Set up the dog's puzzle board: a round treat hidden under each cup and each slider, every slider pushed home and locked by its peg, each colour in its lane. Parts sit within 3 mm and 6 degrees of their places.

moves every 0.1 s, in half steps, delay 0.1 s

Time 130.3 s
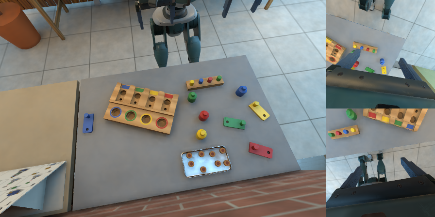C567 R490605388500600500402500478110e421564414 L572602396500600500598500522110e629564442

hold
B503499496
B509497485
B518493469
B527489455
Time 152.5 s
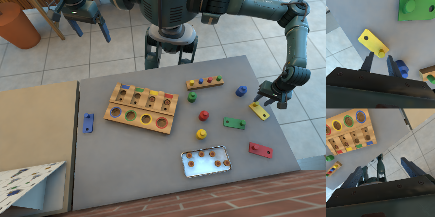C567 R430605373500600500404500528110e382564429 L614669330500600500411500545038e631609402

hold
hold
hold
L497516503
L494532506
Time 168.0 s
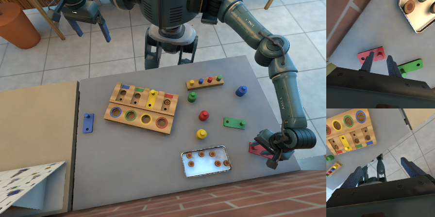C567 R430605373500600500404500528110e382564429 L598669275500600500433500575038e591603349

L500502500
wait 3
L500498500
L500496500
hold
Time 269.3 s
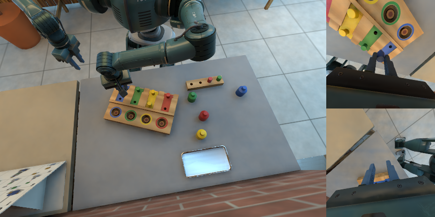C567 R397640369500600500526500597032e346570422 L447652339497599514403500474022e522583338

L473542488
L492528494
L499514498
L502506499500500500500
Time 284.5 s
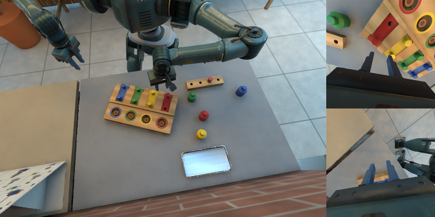C567 R397640369500600500526500597032e346570422 L497658345498600505404499473038e572597354

L604508535504500501500
L606508534504500501500
L606508534504500501500
L604510533504500501500
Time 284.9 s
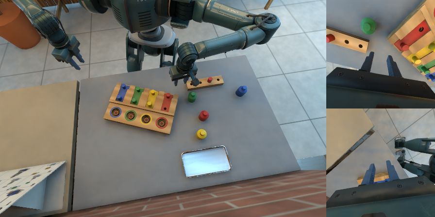C567 R397640369500600500526500597032e346570422 L520659353497600508404499473038e591602377

L606510533504500499500
L604510533504500499500e521524628
L601512532504500501500e510522621
L594514530504500501500e502514607
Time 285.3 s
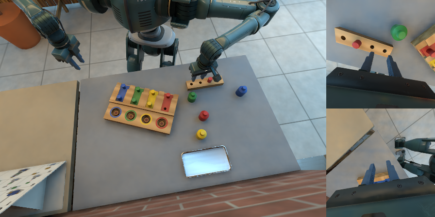C567 R397640369500600500526500597032e346570422 L542661360496599511404500473038e599606405

L575516524e496506577
L551514515
L525512506
L509508501
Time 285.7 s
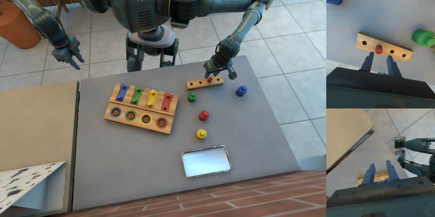C567 R397640369500600500526500597032e346570422 L558664366496599513404499473038e599608423

hold
hold
hold
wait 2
L497516499
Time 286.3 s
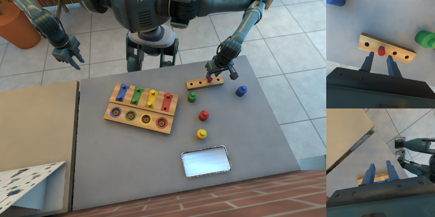C567 R397640369500600500526500597032e346570422 L559665366496599513404500473038e599608424

L497530497
L499534498
L499528498500500500475
L500516500
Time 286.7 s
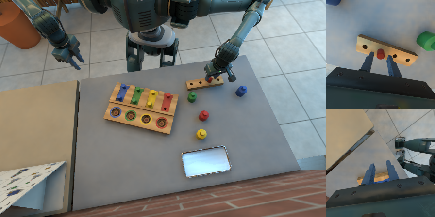C567 R397640369500600500526500597032e346570422 L559670366496599513404500473038e599607422

L500508500
hold
hold
hold
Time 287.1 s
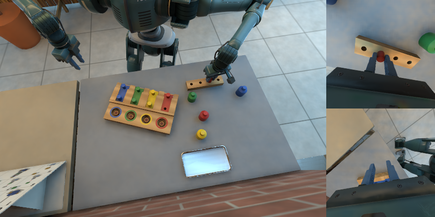C567 R397640369500600500526500597032e346570422 L559672366496599513404500473022e599607422

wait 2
L500488500
L500472500
L499454498e499508504
L495442497e499512496
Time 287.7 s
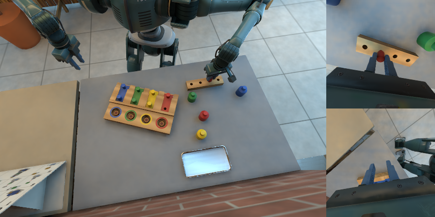C567 R397641369500600500526500597032e346570422 L559669366496599513404500473022e599607422

L482426489
L465420478502502499500
L443442460
L424474447
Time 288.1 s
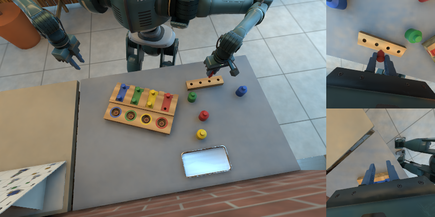C567 R397640369500600500526500597032e346570422 L554653362497599513404500473022e600608417

L414496442
L413506440
L411510441
L413510440
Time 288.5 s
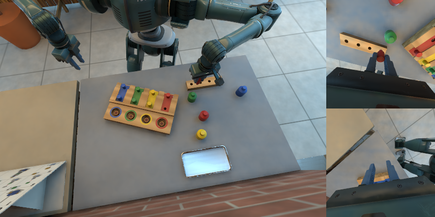C567 R397640369500600500526500597032e346570422 L536653350497599514404501473022e597603392

L413510440
L410510439e440482402
L410510439e431484405
L412508438
